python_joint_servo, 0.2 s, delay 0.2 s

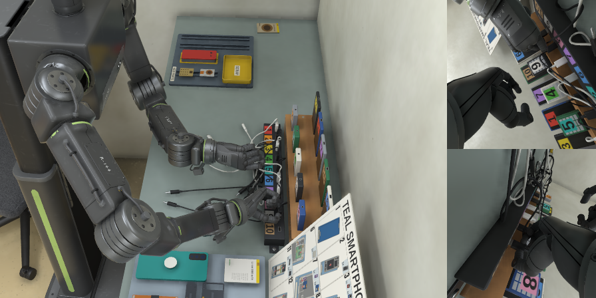R joints 59 49 -108 96 -71 -30 66, 554 -147 51, 94 -2 -35, 4 100 4, 6, tips 15 27 90, 15 53 92, 5 37 60, -9 35 52, -18 33 49. L joints 12 1 -60 97 -73 -63 0, 488 -35 139, 79 60 -14, -62 77 -17, 13, tips 14 -22 90, 14 -57 91, 5 -36 62, -8 -34 56, -18 -33 50. Torso joints 790. Base. Camera 492 -991 1109, -7 70 -71, 99 11 0
right.servo_j([1.022, 0.852, -1.880, 1.667, -1.244, -0.531, 1.148])
right.gripper.move(0.006)
right.move_thumb(0.015, 0.027, 0.090)
right.move_index(0.015, 0.053, 0.092)
right.move_middle(0.005, 0.037, 0.060)
right.move_ring(-0.009, 0.035, 0.052)
right.move_little(-0.018, 0.033, 0.049)
left.servo_j([0.202, 0.021, -1.051, 1.686, -1.279, -1.108, 0.004])
left.gripper.move(0.013)
left.move_thumb(0.014, -0.022, 0.090)
left.move_index(0.014, -0.057, 0.091)
left.move_middle(0.005, -0.036, 0.062)
left.move_ring(-0.008, -0.034, 0.056)
left.move_little(-0.018, -0.033, 0.050)
torso.move(0.790)
base.move(0.000, 0.000, 0.000)

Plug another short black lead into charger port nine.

right.servo_j([1.046, 0.866, -1.886, 1.680, -1.276, -0.489, 1.161])
right.gripper.move(0.007)
right.move_thumb(0.015, 0.026, 0.090)
right.move_index(0.015, 0.053, 0.091)
right.move_middle(0.005, 0.037, 0.061)
right.move_ring(-0.009, 0.035, 0.055)
right.move_little(-0.018, 0.033, 0.050)
left.servo_j([0.201, 0.022, -1.051, 1.686, -1.279, -1.108, 0.005])
left.move_thumb(0.014, -0.021, 0.090)
left.move_index(0.015, -0.058, 0.091)
left.move_middle(0.005, -0.037, 0.062)
left.move_ring(-0.009, -0.034, 0.056)
left.move_little(-0.017, -0.033, 0.050)
